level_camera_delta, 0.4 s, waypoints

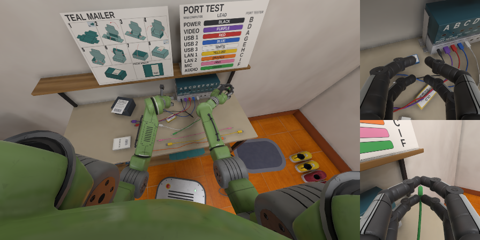R 296 525 550, 69 7 72, 72 7 -69, 0, tips 18 -4 147, 18 6 147, -18 8 147, -18 -8 147. L -83 572 499, 12 67 73, 99 -1 -15, 13, tips 18 15 146, 18 -14 147, -18 -14 147, -18 14 147. Base. Camera 734, 0 85 52, 100 0 0

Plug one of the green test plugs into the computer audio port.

R499488541501465495500t500511495i500484493m500484493r500517492 L500500500500500500499t500500501i500500500m500500500r500500500 B500500500
